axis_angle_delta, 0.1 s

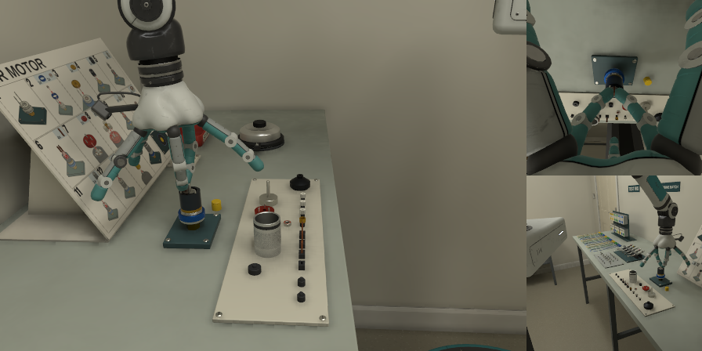R 557 384 943, -7 -3 -100, -51 -86 6, 149, tips 0 -123 125, 110 -36 130, 5 6 146, -69 95 129, -7 -3 146. Camera 161 889 1212, 42 -82 -39, -90 -44 -3

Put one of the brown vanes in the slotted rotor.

position: 0.0 0.0 -0.1; gripper: 14.9; thumb: 0.0 0.0 -0.1; index: 0.2 -0.1 -0.1; middle: 0.1 0.2 0.0; ring: 0.0 0.0 0.1; little: -0.2 -0.1 0.0
